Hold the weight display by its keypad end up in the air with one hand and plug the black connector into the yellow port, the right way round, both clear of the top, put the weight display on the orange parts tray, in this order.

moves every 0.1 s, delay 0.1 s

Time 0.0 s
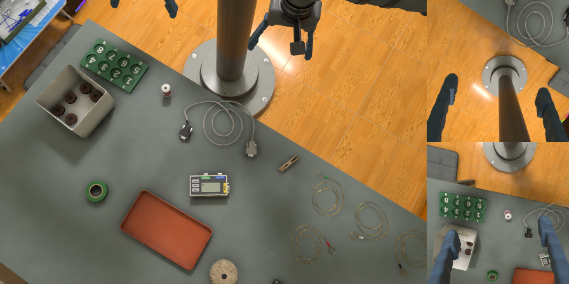C576 R461670375500600500598500481124e389616416 L541684355500600500402500519124e624632357

hold
R501501496500502499500
R504503489500506497500
R508508476499512494500
R512513462499518491500
R516518451499523489500 L498501499
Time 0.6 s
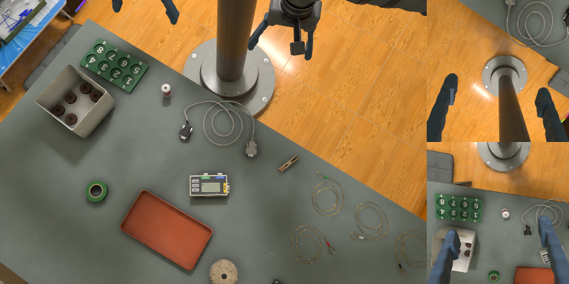C576 R463672369505600499595495471124e389619413 L541684355500600500402500519124e624631357

R518523444499526488500 L496501497500500500460
R519527441499527487500 L487505493499501500460
R519530440500526487500 L476509487498502501460
R518532441501526486500 L464515481497502501477
R518534441501525486500 L455521475496503502500
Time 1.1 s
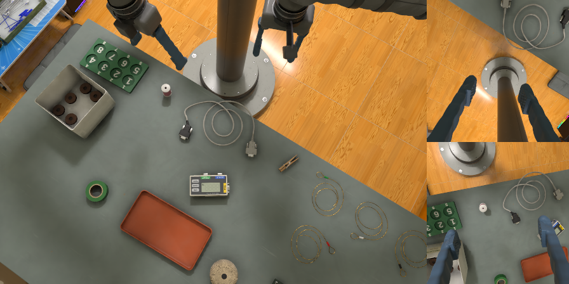C576 R470682346521598496577481440124e393629402 L535686352500600498402500521061e618632354

R518536443502525486500 L450527473496503502500
R518538443503524486500 L447530471495503502500
R518538444504524486500 L447534471495503502500
R517539445504524486500 L448536471495503502500
R517540446505524486500 L449538472495503502500
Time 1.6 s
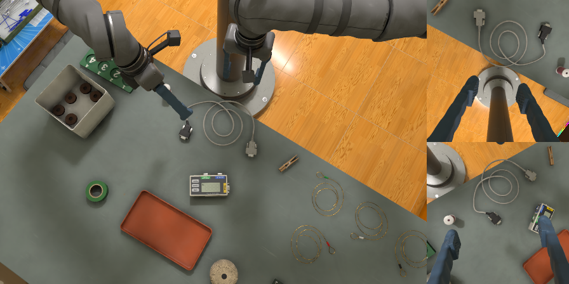C576 R478697324536593492549474417124e400643393 L515698341498600494403500525061e600637347

R517541446505523486500 L450540473495503502500e455526491
R517543447507523485500 L451542474495503502500e456528493
R517544448508524484500 L452543474495503502500e456529496
R516545448509525484500 L453545474495503502500e457529498
R516545449510525483500 L455546475494503502500e458530500
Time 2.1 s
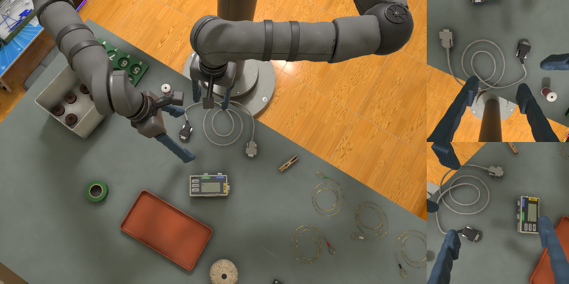C576 R484713303551585488515478404124e411659384 L496714330496599488404500528061e581647344

R515545451512525482500 L458548477494504502500
R515545454513525481500 L460548478494504502500
R512540462513523482500 L467542482495503502500
R510532470510519485500 L475534486496502502500
R506521481507514490500 L484522491496502502500
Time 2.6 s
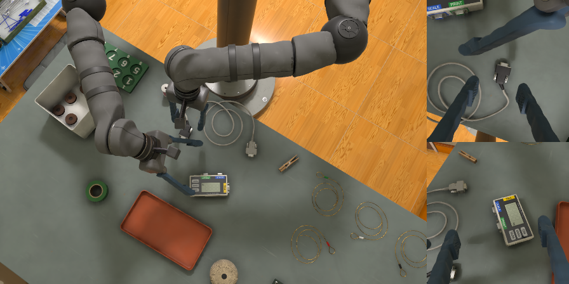C576 R490730286566573484481496402124e428673378 L481732322494598483405500532061e567658346

L492512495
R501504495
L499502499
L500501500500500500500
hold
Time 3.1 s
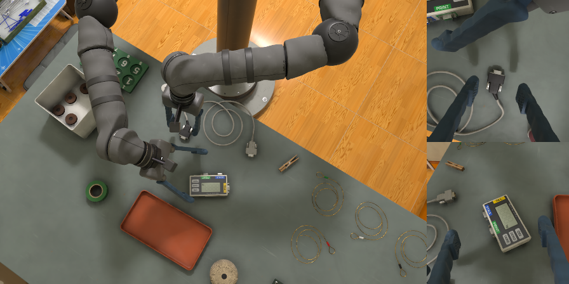C576 R491732284568571482474500403124e431675377 L479735321493598480406500534061e565660346

hold
R501503499 L500501500
R502507498500501500500 L500503499
R504513497 L501507499500501500500
R504519496500502500492 L501511498500502500500
R504523496 L501513498500503500500
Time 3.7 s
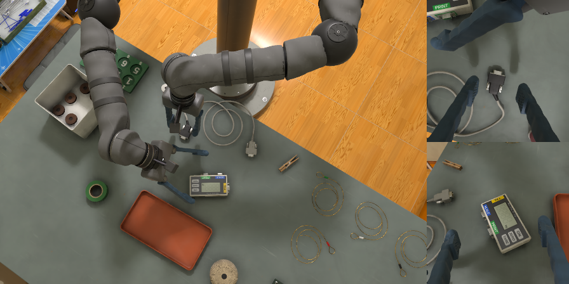C576 R492736283568571481473500404124e433676377 L479737321493598481406500534061e565661346

R502525497500501500475 L501515498500503500500
R502522500 L501515499500503500500
R501517502500500500464 L501514499
R501511505 L500513499
R502506506500500500485 L500513500
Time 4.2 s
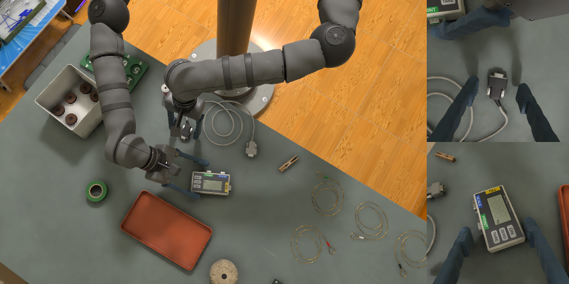C576 R492744283568571481473500404081e437680377 L479742320492598481407500538061e565664347

R502501506 L500513501
R502501507 L500511500
R501500506 L500508500
R501500505
L500502500
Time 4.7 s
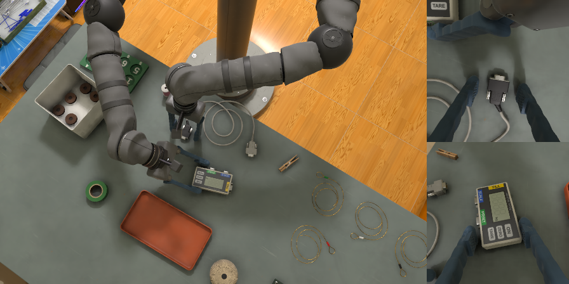C576 R493744285568571480472500404068e433681379 L479746320492598481407500538061e565666347

hold
hold
L500500500500500500460
L500500500500500500460
L500500500500500500460
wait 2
